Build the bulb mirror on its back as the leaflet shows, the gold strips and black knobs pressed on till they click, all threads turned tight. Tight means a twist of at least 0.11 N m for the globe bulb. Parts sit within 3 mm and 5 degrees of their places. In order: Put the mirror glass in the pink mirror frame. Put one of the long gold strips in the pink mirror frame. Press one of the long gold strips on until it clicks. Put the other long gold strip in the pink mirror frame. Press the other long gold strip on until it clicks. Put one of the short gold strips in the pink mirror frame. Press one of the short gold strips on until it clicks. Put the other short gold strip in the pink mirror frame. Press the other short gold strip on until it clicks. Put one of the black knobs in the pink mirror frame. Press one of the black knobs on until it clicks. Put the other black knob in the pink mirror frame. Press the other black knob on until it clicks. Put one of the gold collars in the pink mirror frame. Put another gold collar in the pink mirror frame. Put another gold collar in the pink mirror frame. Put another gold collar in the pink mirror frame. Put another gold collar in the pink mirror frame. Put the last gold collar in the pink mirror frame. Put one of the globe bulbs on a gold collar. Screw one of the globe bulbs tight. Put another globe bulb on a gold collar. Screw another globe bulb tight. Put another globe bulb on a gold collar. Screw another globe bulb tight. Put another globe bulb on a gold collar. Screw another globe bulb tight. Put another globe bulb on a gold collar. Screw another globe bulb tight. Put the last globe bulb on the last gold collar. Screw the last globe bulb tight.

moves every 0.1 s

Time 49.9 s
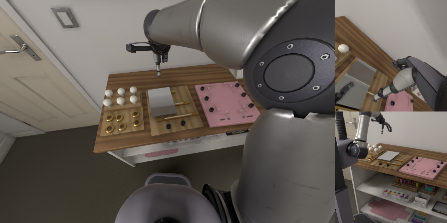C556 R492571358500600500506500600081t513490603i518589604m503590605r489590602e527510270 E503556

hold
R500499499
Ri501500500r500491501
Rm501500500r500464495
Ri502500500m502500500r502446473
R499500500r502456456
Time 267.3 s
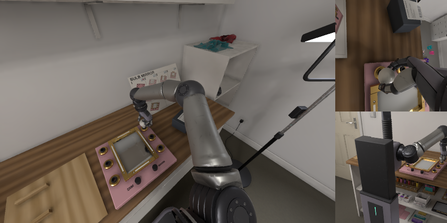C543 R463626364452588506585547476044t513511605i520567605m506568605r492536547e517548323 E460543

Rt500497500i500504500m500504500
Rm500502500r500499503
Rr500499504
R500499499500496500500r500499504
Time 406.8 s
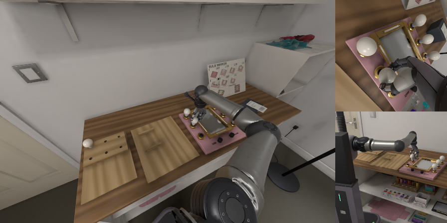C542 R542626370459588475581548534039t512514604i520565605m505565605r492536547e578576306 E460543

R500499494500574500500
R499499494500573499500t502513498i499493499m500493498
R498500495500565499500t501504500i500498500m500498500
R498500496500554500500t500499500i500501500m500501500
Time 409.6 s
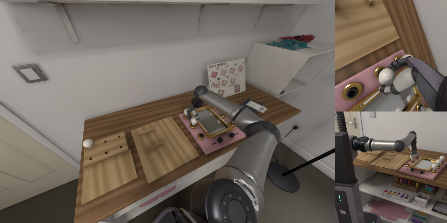C543 R541626370537588469442548566050t513508605i520570605m506571606r492534555e578576306 E460543

R498499494500425500500
R498499494500425500500
R499499494500425501500
R501499495500425501500
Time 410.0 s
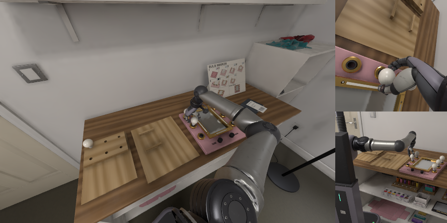C543 R541626369548588506412548501050t513508605i520570605m506571606r492534555e578576306 E460543

R502499495500426500500
R503500495500426500500
R503500496500426500500
R504499497500425500500
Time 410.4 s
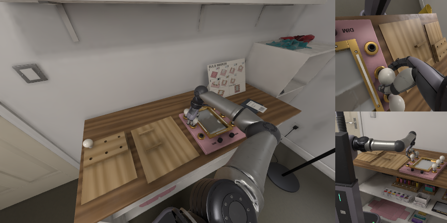C542 R541626369527588539440547435050t513508605i520570605m506571606r492534555e579576306 E460543

R504499498500425500500
R504499499500430500500t500505500i500495500m500495500
R503499500500439500500
R502499500500456500500t500505500i500495500m500494500
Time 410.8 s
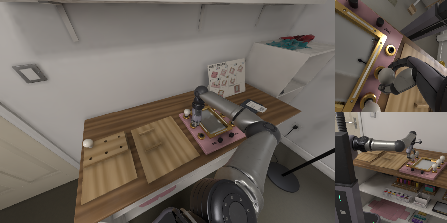C542 R542626369491588547504547412043t513511605i520567605m506567606r492534555e579576306 E460543

Rt500504500i500498500m500494500
R499499499500502500500t500503500m500498499
R497500499500532500500t500509499i499495500m500496499r500500498
R495500499500555500500t501516497i499492499m500493497
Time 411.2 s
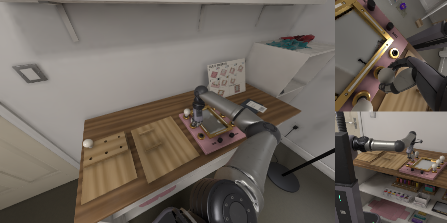C542 R542626369487588546511547413041t512512605i520566605m506566606r492534555e579576306 E460543

R494500500500568500500t501517497i499491499m499492498r500500497
R494500501500572500500t502518497i499490499m499490498
R494500501500574500500r500500498
R495500502500574500500r500500498
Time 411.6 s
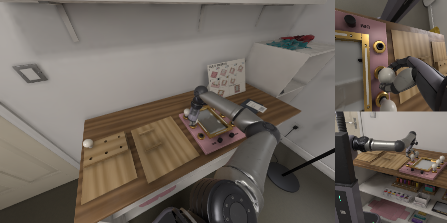C542 R541627369523588542447548430039t512513605i520565606m505565605r492534552e578576306 E460543

R495500503500574500500i499491498r500500498
R496500504500574501500
R497499505500574501500r500500498
R498499505500575500500
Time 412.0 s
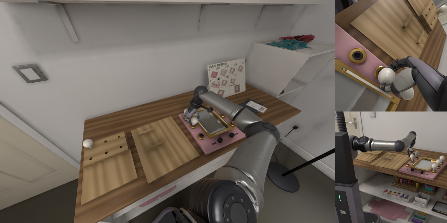C542 R541627369547588511412548492039t512513605i520564605m505564605r492534550e578576306 E460543

R500499505500575500500
R501500504500575500500r500501498
R502499504501574500500
R502499503501574500500
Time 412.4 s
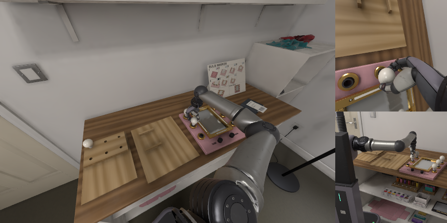C543 R541627370540588473435548559039t512513605i520565605m505564605r492535548e578576306 E460543

R503499502501574500500
R504499501500574500500r500501499
R504499500500574500500
R504499499500575500500
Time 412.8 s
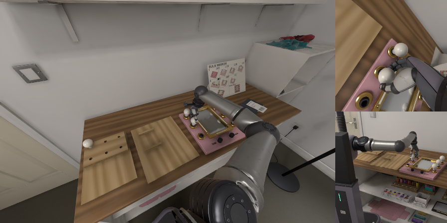C543 R542627370507587452500548588039t512513605i520565605m505564606r492536547e578576306 E460543

R504499498500575500500
R504499497500575499500
R503499496500574499500
R502500495500574499500
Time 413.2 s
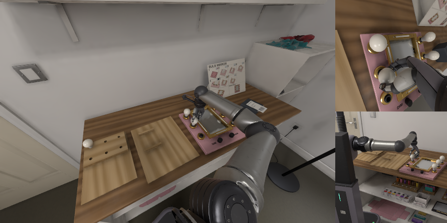C543 R542627370469588463565548559039t511513605i520565605m505564606r492536546e578577306 E460543

R501500494500574500500
R500499494500574500500
R499499494500574500500t504518497
R498499494499570499500t502509499i500495500m500495499e499496501
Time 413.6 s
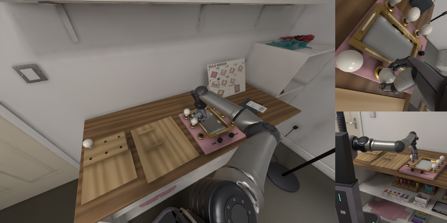C542 R542627369452588498587548492039t512513605i520565605m505565606r492536546e578577306 E460543

R498500495499561500500t499500500i500499500m500499500
R497500496499545500500t499498500i500501500m500501500
R498500498500526500500t500497500i500502500m500502500
R498499499500512500500t500496500i500504500m500504500
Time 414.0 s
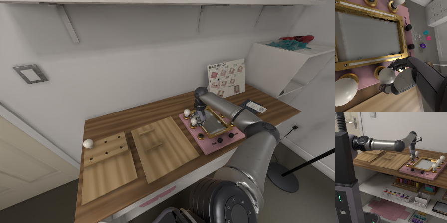C542 R542628369458588523569547446043t511511605i520567605m505566606r492536546e578577306 E460543

Rt501496500i500505500m500505500r500499502
R499499499i500503500r500498505
Rt501499500r500498505
R500499499500496500500r500499505
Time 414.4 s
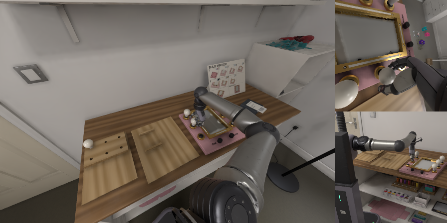C543 R542628369459588525567547443051t512508605i520571605m505571606r492534551e578577306 E460543

R500499501500477500500m501500500r500500504
R501499503500454500500r500500503
R500499504500437500500r500500502
R500499505500429500500
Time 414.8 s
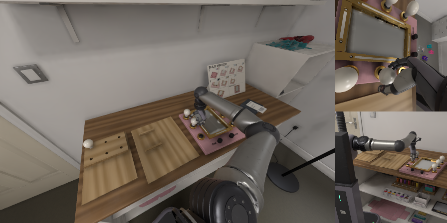C543 R542628369452588507584548473051t512508605i520571605m506571606r492534555e578577306 E460543

R499499504500426500500r500500501
R498499504500425500500
R496500503500425500500
R495500503501425500500
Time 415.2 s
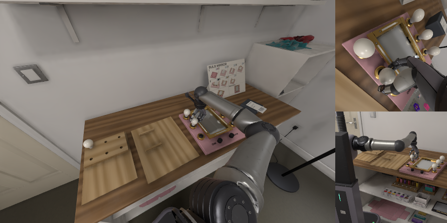C543 R542628370462587469576548544051t512508605i520571605m506571606r492534555e578577306 E460543

R495499502501425500500
R495499501501425500500
R495499500500426500500
R494499499500426500500
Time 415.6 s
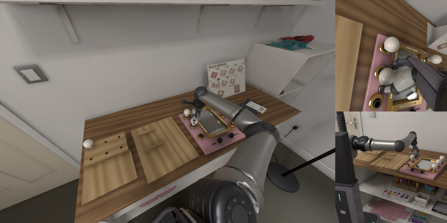C542 R542628370497588452518548586051t512508605i520571605m506571606r492534555e578577306 E460543

R494499498500425500500
R494499497501425500500
R495499496501425500500
R496499495501425500500
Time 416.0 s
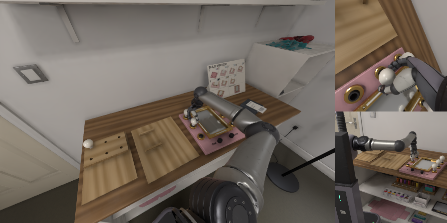C543 R541628370534588466448548571051t512508605i520571605m506571606r492534555e578577306 E460543

R497499495500425500500
R498499494500425500500
R500499494500425500500
R501499494500426500500
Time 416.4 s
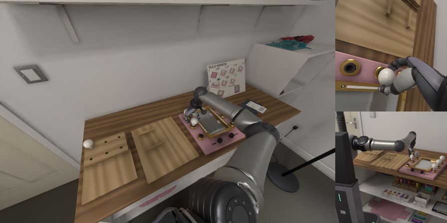C543 R541628369548588502413548509051t512508605i520571605m506571606r492534555e578577306 E460543

R502500495500426500500
R502500495500426500500
R503500496500425500500
R503499496500425500500
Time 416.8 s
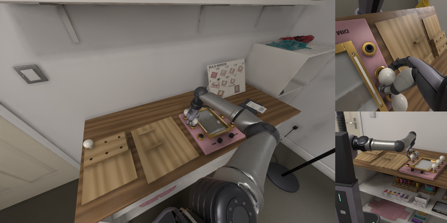C543 R541628369531588537435548441051t512508605i520571605m506571606r492534555e579577306 E460543

R504499498500425500500
R504499499500427500500t501504500i500496500m500495500
R504499500499435500500t501507500i500493500m500492500
R503499500499446500500t501505500i500497500m500497499
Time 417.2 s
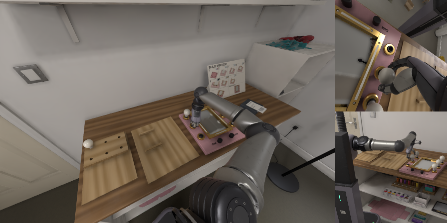C542 R542628369494588547498547412044t513511605i520567605m506567606r492534555e579577306 E460543

R501499500500466500500t500502500i500497500m500496499
R500499499500487500500t500503500
R498499499500518500500t500510499i499494500m500493499r500500498
R496499499500544500500t500517497i499491499m499491498
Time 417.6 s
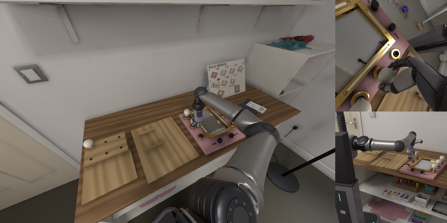C542 R542628369484588544518547413041t513512605i520566606m506565605r492534555e578577306 E460543

R494500499500562500500r500500497
R494500500500570500500t501518496i499490498m499489497
R494500501500573500500r500500498
R494499502500574500500m500490498r500500498
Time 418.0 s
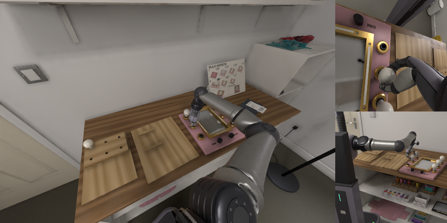C542 R542628369518588544456547424039t512513604i520565605m505565605r492534552e578577306 E460543

R495499503500575500500r500500498
R495499503500575500500
R496499504500574500500r500500498
R497499504500574500500
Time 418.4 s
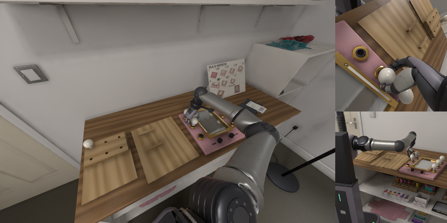C543 R541628369545588516414548481039t512513604i520565605m505564605r492534550e578577306 E460543

R499499505500574500500
R500499504500574500500t502518497r500501498
R501499504500575500500
R502499504501575500500
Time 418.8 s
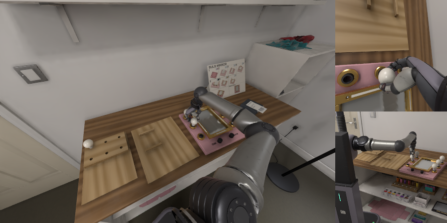C543 R541628370543588478428548551039t512513604i520564605m505564605r492535548e578577306 E460543

R503499503501575500500
R503499502500574500500r499501499
R504499501500574500500
R504499500500574500500
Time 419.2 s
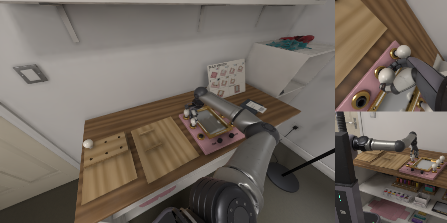C543 R542628370512588453490548587039t512513604i520564605m505564605r491536547e578577306 E460543

R504499499500575499500
R504499498500575499500
R504499497500574499500
R503499496500574500500
